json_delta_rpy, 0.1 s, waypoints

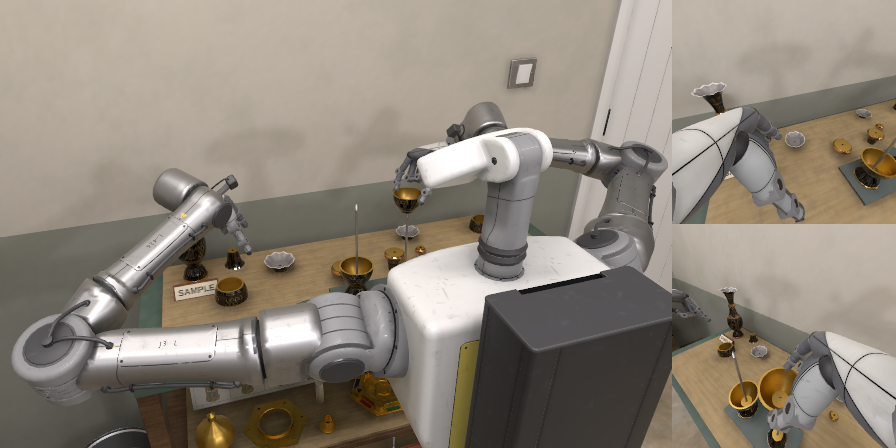R 532 -67 1078, -17 47 -87, 94 34 0, 42, tips 12 10 134, 17 89 135, 7 49 67, -11 47 60. L 531 320 1035, 0 -50 -87, -100 0 1, 68, tips 9 7 133, 16 -109 135, 7 -47 80, -11 -43 71. Base. Camera -466 381 1593, 85 -23 -48, -27 -96 -3

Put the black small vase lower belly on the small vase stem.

{"right": {"position": {"x": -0.9, "y": -0.3, "z": -9.3}, "rotation": {"roll": 0.0, "pitch": -0.2, "yaw": -0.5}, "grip": 0.26, "thumb": {"thumb_x": 2.0, "thumb_y": 37.9, "thumb_z": -7.1}, "index": {"index_x": 3.3, "index_y": -36.4, "index_z": -8.0}, "middle": {"middle_x": 0.0, "middle_y": -0.4, "middle_z": 0.3}, "ring": {"ring_x": 0.0, "ring_y": -0.6, "ring_z": 0.1}}, "left": {"position": {"x": 0.3, "y": -0.1, "z": -0.2}, "thumb": {"thumb_x": -0.3, "thumb_y": 0.0, "thumb_z": 0.0}, "index": {"index_x": -0.1, "index_y": -0.1, "index_z": 0.3}, "middle": {"middle_x": 0.0, "middle_y": 0.0, "middle_z": -0.5}, "ring": {"ring_x": 0.0, "ring_y": 0.0, "ring_z": -0.8}}, "base": {"forward": 0.0, "left": -0.1, "turn_left": 0.0}}
